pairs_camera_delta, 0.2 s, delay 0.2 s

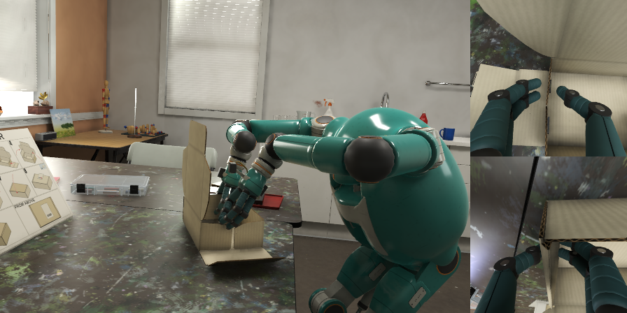R -54 171 1283, -36 93 8, 30 20 -93, 13, tips 0 -9 143, 12 23 146, -12 21 146. L -25 161 1021, -60 80 -5, -30 -16 94, 24, tips 0 21 145, 12 -19 146, -12 -20 147. Base. Camera 1144, 6 -99 -15

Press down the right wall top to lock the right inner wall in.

R: position x=+0 y=+3 z=+0 rotation rx=+0.0 ry=+0.2 rz=-0.4 grip=-13 thumb thumb_x=+0 thumb_y=+16 thumb_z=-8 index index_x=+0 index_y=-14 index_z=-5 middle middle_x=+0 middle_y=-16 middle_z=-6 | L: position x=-15 y=-49 z=+45 rotation rx=+15.6 ry=+4.1 rz=-1.2 grip=+6 thumb thumb_x=+0 thumb_y=+3 thumb_z=+1 index index_x=+0 index_y=-3 index_z=+0 middle middle_x=+0 middle_y=-3 middle_z=+0 | base forward=+0 left=+0 turn_left=+0.0
